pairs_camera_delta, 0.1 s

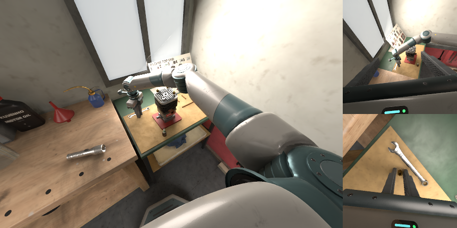R -233 6 837, -1 68 73, 29 -70 65, 21. L -362 -173 150, 45 -17 88, 85 40 -36, 128. Base. Head -24 47. Camera 643, 0 -68 -73

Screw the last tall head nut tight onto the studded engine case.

R: position x=+0 y=+0 z=+0 grip=-15 | L: position x=+0 y=+0 z=+0 rotation rx=+0.0 ry=-0.1 rz=+0.1 | base forward=+0 left=+0 turn_left=+0.0
